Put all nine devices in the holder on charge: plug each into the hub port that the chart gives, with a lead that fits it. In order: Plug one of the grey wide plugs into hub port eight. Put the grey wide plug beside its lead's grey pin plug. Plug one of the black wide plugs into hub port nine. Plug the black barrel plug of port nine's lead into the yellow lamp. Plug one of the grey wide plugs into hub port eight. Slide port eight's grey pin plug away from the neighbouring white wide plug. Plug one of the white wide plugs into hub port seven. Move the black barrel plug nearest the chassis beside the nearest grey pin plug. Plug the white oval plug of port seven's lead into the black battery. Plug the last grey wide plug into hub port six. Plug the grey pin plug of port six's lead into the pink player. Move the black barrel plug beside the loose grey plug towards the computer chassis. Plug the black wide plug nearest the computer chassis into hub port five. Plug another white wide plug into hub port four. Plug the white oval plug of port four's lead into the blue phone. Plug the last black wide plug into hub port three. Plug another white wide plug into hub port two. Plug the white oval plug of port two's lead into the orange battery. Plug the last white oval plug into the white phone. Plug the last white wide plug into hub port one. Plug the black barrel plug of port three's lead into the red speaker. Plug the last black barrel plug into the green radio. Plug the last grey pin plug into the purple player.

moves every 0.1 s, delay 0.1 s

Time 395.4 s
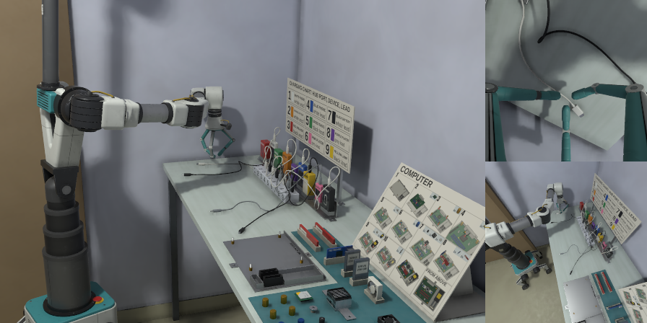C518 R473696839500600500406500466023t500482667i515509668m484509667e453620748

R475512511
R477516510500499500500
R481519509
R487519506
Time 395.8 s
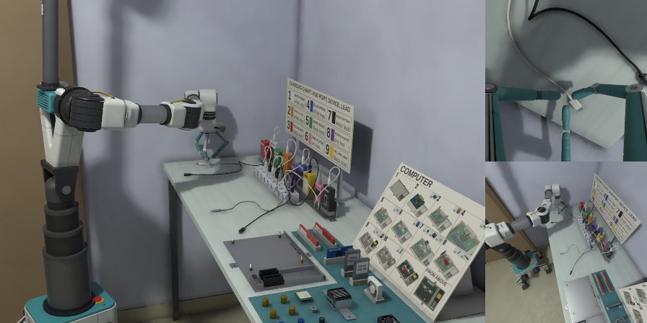C518 R466700843500600500406500465023t500482667i515509668m484509667e450623751

R492517503
R496512501
R498508500
R499505500
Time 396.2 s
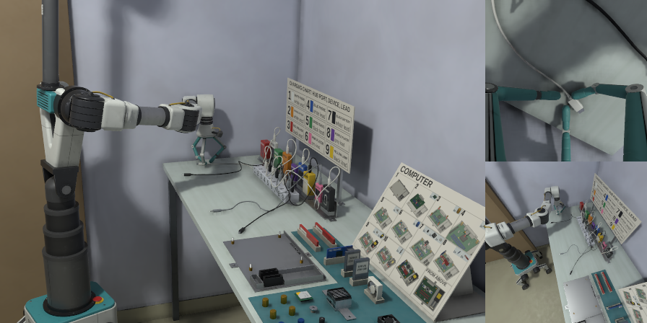C518 R464706844500600500406500465023t500482667i515509668m484509667e448626753

R499503500
hold
hold
hold
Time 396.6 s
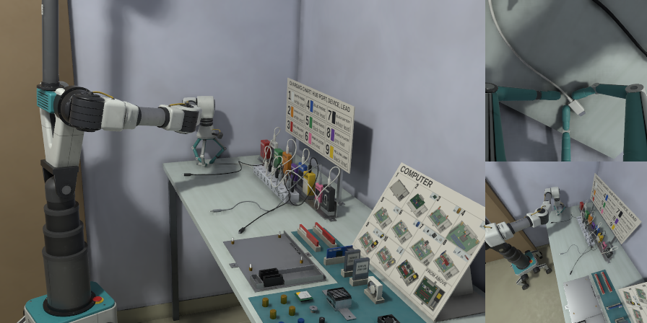C518 R464707844500600500406500465023t500482667i515509668m484509667e448627753

R499500499
hold
hold
R498501499
hold
R498500500
hold
Rt500499501
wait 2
Rt500504501i496497500m504498500
hold
Rt500504500i495497500m504498500
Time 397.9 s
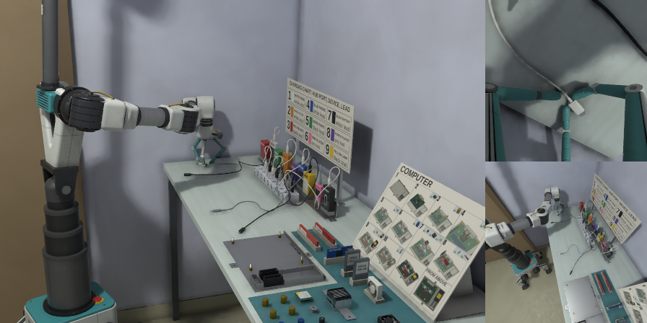C518 R464707844500600500406500465019t500484667i514508668m486508667e448627753

Rt500505500i495498500m504498500
Ri499500500m501500500
Rt500504501
Rt500504501m500501500
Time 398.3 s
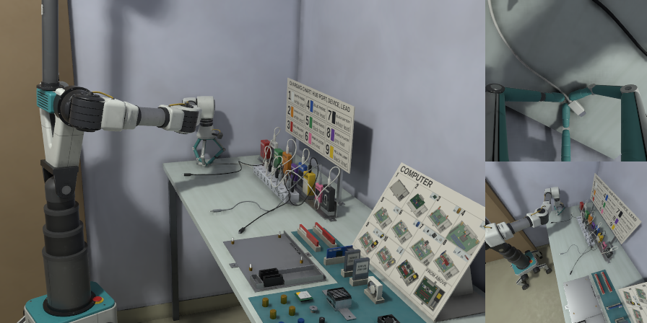C518 R464707844500600500406500465011t500490667i511506668m488506668e448627753

Rt500504501
Rt500505501
Rt500505500
R498500499t500505500
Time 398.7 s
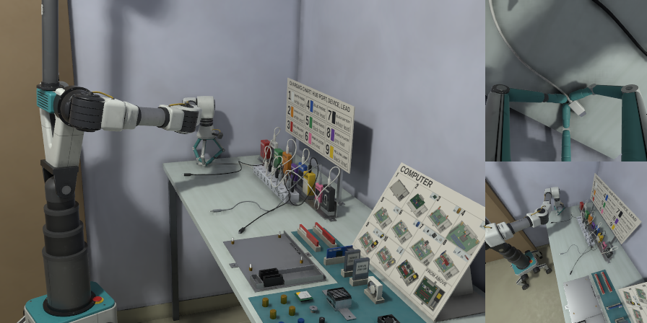C518 R464707844500600500406500465009t500496667i512507668m488507668e448627753

Rt500501500m501499499
Rt500502499i496497498m504497498
Rt500504497i493495496m507496496
hold
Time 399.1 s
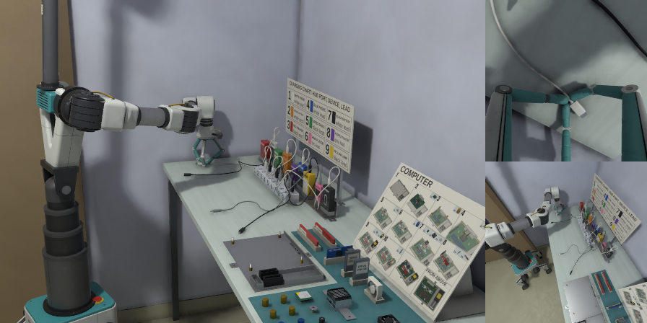C518 R464707844500600500406500465005t500498667i511507668m490505667e448627753

Rt500503498i494496497m504498498
Rt500502499i496497498m502499500
hold
R499500500
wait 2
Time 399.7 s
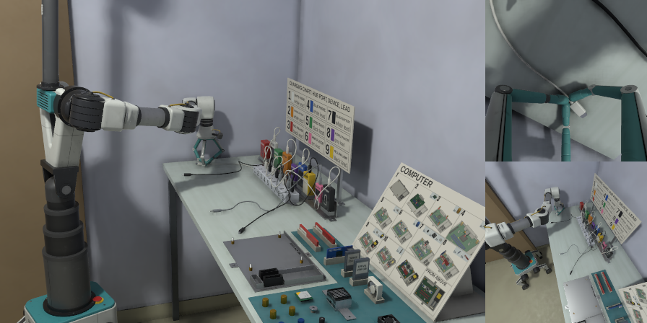C518 R464707844500600500406500465002t500498666i510506667m492504666e448627753

Rt500503499i495496498m503499499
Rt500503498i494496497m503499498
Rt500504498m504498498
hold
hold
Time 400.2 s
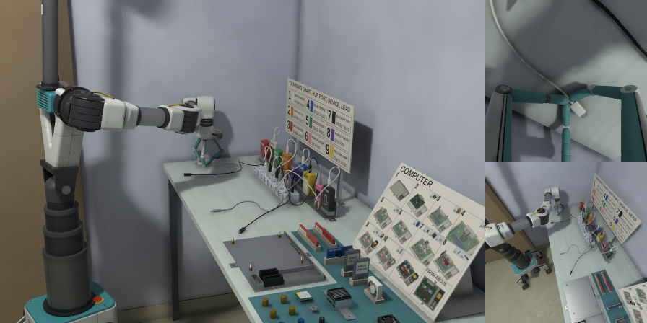C518 R464707844500600500406500465002t500499666i510506667m492504666e448627753

R498495500
R498491500
R498485500m502499499
R499481500t500502499i496497498
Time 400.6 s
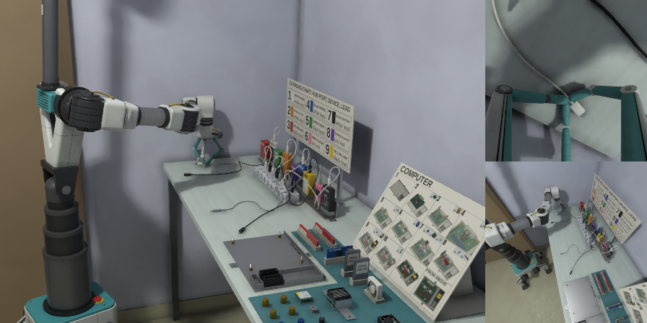C518 R464706844500600500406500465002t500499666i510506667m492504666e448627753

R499477500
R499475500
R498480500
hold
